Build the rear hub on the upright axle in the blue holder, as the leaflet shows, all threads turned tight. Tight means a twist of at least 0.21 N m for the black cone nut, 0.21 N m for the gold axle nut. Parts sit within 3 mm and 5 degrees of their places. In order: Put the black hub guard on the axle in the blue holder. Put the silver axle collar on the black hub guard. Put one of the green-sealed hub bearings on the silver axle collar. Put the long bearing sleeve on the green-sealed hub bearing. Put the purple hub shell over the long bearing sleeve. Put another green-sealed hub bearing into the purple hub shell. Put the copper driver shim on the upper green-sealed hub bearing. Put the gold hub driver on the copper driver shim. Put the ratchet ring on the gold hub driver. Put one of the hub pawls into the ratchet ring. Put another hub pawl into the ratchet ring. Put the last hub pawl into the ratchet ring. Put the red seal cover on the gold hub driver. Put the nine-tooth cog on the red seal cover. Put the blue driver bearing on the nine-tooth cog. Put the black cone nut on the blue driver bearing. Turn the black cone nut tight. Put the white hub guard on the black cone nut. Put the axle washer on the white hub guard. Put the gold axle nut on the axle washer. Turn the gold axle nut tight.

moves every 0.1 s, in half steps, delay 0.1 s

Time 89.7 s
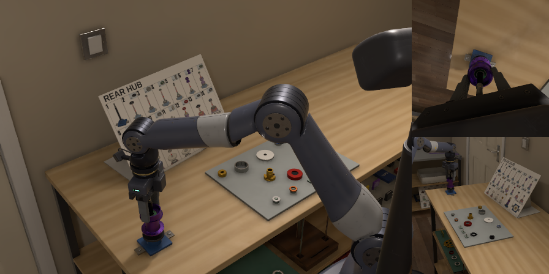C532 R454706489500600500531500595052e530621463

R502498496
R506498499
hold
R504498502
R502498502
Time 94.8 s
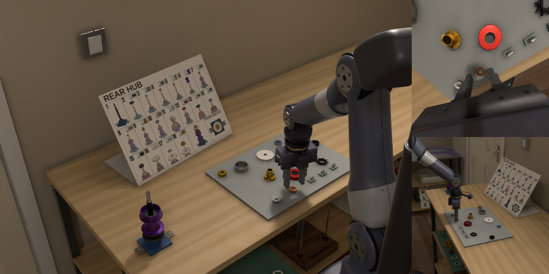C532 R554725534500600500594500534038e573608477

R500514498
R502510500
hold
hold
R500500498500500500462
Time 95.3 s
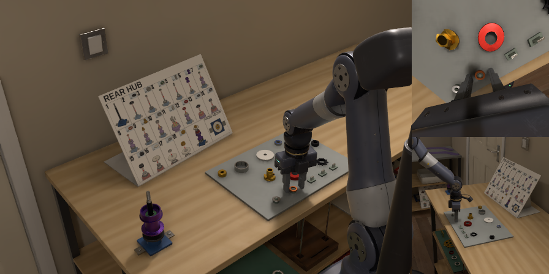C532 R554728534500600500594500534038e573609479

hold
hold
hold
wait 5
R498500498
hold
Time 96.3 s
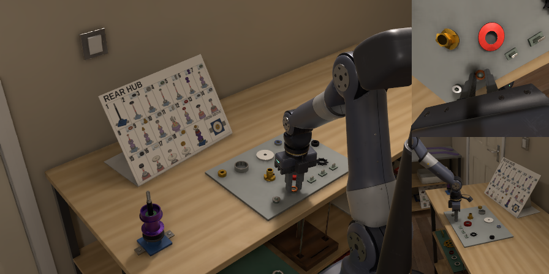C532 R554728534500600500594500534022e573609479

R500500500
hold
R502496500
R500478498
R494460497
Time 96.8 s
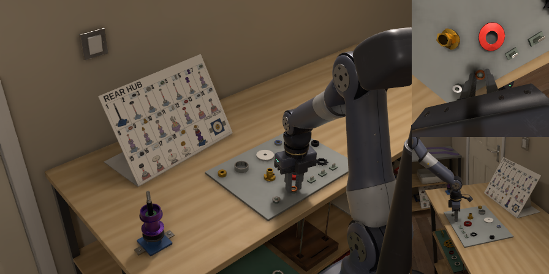C532 R554725534500600500594500534022e573608478

R469456485500492500500
R439464470500484500500
R418474461500478500500
R410486459500476502500
R408486456500474502500
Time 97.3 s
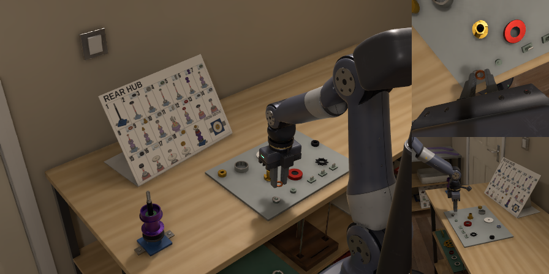C532 R537718527500600501588499547022e570606470

R406480454498474502500
R408474456498476502500
R412470459500476500500
R412462459500476500500
R414458459498478502500
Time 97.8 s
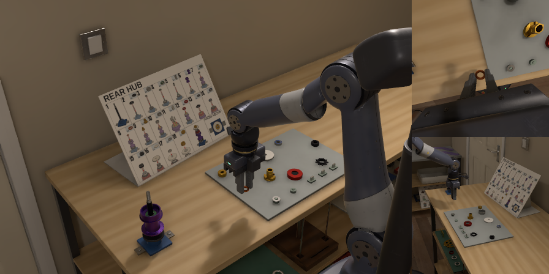C532 R510709514501600500573499568022e563606466

R416454459498478502500
R418452459500478500500
R420450462500478500500
R419448464500478502500
R420448462498478502500
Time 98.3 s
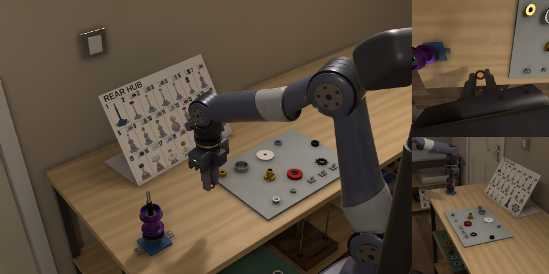C532 R486695503500600500557500582022e556608463

R420450462498478500500
R418452461500478500500
R418456461500478502500
R414466459500476502500
R416478459500476500500
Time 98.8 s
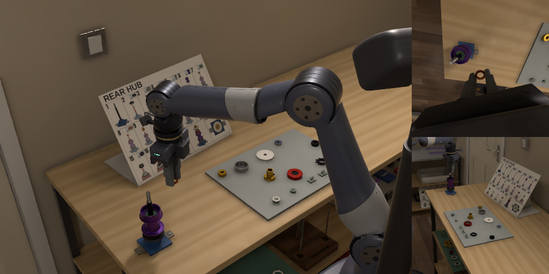C532 R463684492501600500538500592022e542614462

R435496469500482500500
R458508480500488502500
R481508490
R496502498
hold
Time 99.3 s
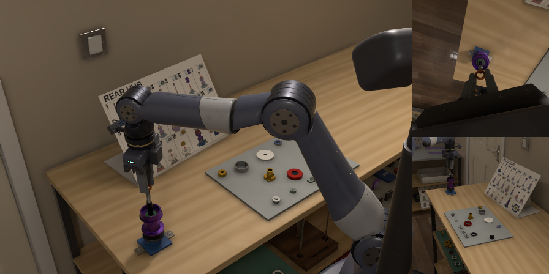C532 R454685488500600500531500595022e534618462

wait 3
R504498500
hold
R504496502
hold
hold
R502520500498500496500
R502540500497500492500
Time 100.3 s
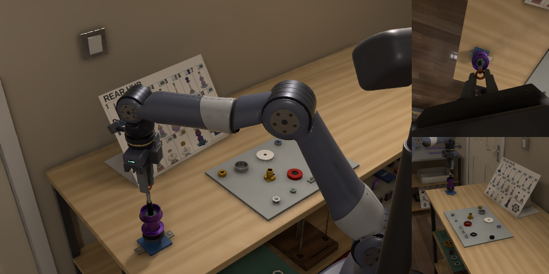C532 R455687488501600500531500595022e533619462

R502546500495500489500
R502540500495500489500
R502526500
R502512500500500498500
R506504501
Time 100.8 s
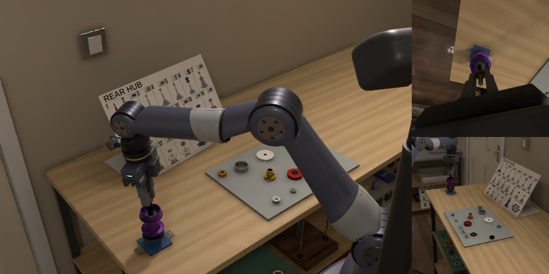C532 R454696489508600497531500595022e528623464

R506502499502500502500
R506504499503500508500
R504508498505500515500
R502508500503500512500
hold
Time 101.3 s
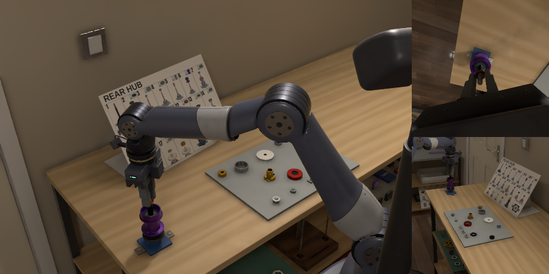C532 R455696489500600500531500595022e533620462

hold
R502502500
R502496500500500498500
R500494500497500488500
R500494500494500481500
R500500500495500485500
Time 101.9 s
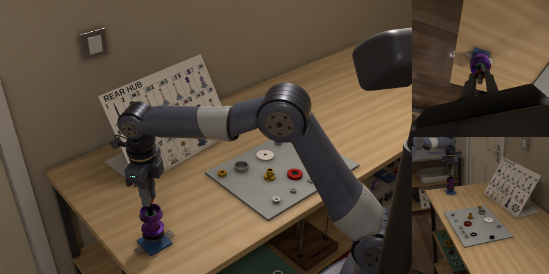C532 R454695489506600498531500595022e528623464

R502504500
R504504498
R508502499500500504500
R506504499503500510500
R502506500504500517500
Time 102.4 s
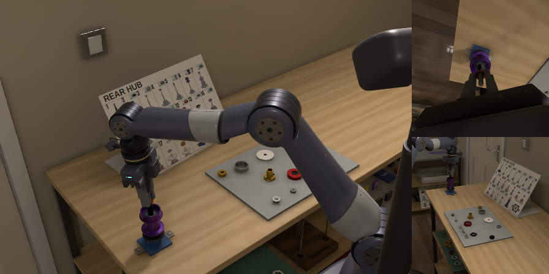C532 R455697488507600498531500595022e529622463

R502502500503500510500
R502498502502500504500
hold
hold
R502514500
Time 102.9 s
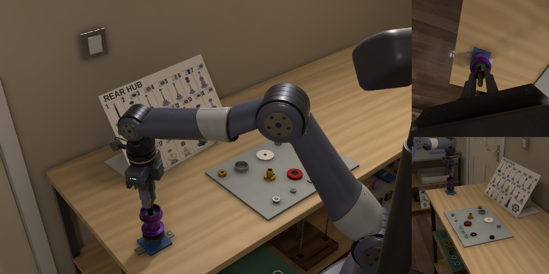C532 R455697488502600499531500595022e531621463

R502528500502500502500
R502526500
R502516500500500502500
hold
hold
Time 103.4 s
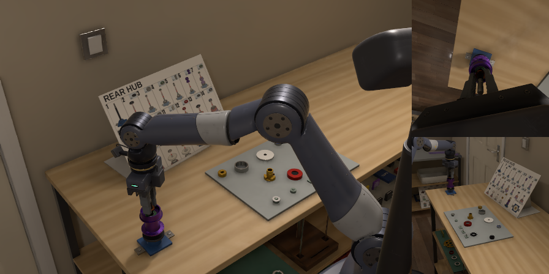C532 R454703488501600500531500595022e531621463

R504498500
hold
R502498500500500500512
hold
hold
hold
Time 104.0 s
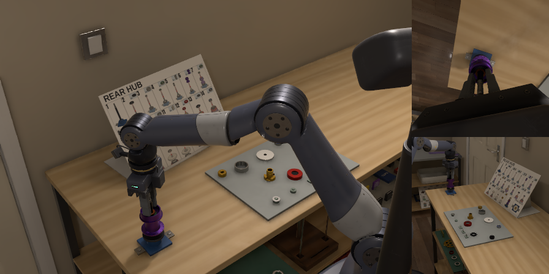C532 R454703488501600500531500595034e531621463

R506494499
R517476496
R531458493
R559454498500506500500
R584460509500512500500
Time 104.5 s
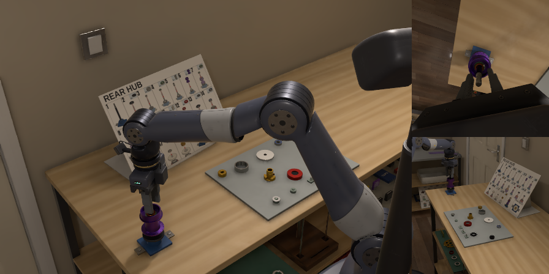C532 R459697488501600500531500595034e538616461

R589482533500520500500
R585504555500526500500
R581516569500530500500
R581518573500532500500
R581518573500532500500
